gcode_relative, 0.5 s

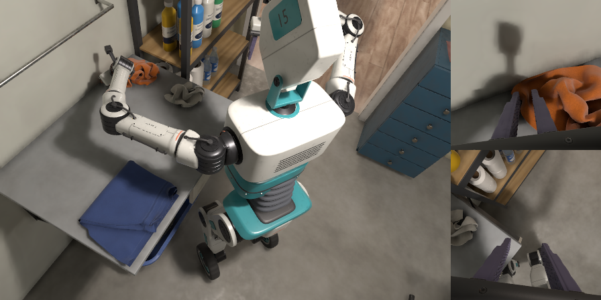R 422 -172 403, 9 0 -100, -45 -89 -4, 60. L 729 376 190, 62 18 -76, 34 -94 6, 23. Base. Camera -340 497 1201, 44 -35 -83, -47 -88 12

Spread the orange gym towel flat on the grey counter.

T2 G91 G1 X1.7 Y-5.5 Z-0.7 A0.1 B0.1 C-0.1 S11.3
